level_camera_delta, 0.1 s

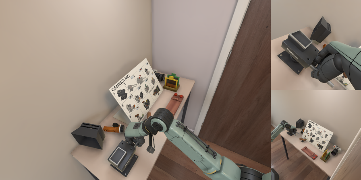R -57 626 335, 1 100 1, -91 1 42, 10, tips 16 41 149, 28 71 151, 5 69 150, -16 65 145. Base. Camera 704, -6 63 77, 100 10 0

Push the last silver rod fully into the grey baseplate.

R501498501500500500501t501500500i499500500m500500500r500501500 B500500501
